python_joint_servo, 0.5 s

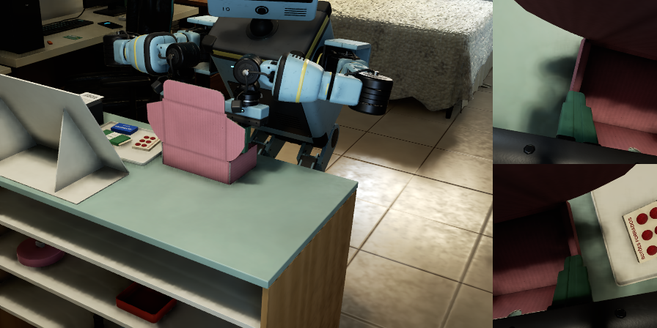R joints 132 21 -82 100 91 -98 79, 509 -53 78, 11 0 -99, -1 -100 0, 0. L joints 135 37 -86 108 94 -96 70, 511 153 78, 10 2 -99, 0 -100 -2, 0. Torso joints 259. Base. Camera 1739 851 726, -78 -44 -44, -50 86 3
right.servo_j([2.295, 0.372, -1.425, 1.750, 1.591, -1.712, 1.384])
right.gripper.move(0.000)
left.servo_j([2.354, 0.647, -1.496, 1.877, 1.643, -1.677, 1.228])
left.gripper.move(0.000)
torso.move(0.259)
base.move(0.000, 0.000, 0.000)

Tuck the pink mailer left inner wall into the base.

right.servo_j([2.331, 0.429, -1.391, 1.827, 1.653, -1.756, 1.397])
left.servo_j([2.381, 0.681, -1.455, 1.893, 1.686, -1.689, 1.158])
